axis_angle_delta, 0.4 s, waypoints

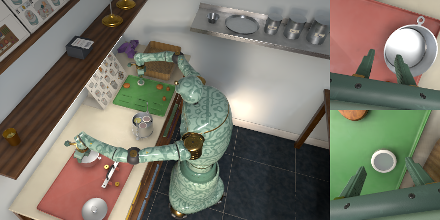R 529 -535 49, 0 1 -100, 27 -96 0, 79. L 730 274 121, 23 -3 -97, -19 -98 -1, 40. Base. Camera 185 1077 1556, 5 -66 -75, -99 -12 4

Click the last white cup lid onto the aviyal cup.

right position: -0.3 0.3 -3.3; gripper: 7.3
left position: 0.0 0.0 0.0
base: 0.0 0.0 0.0
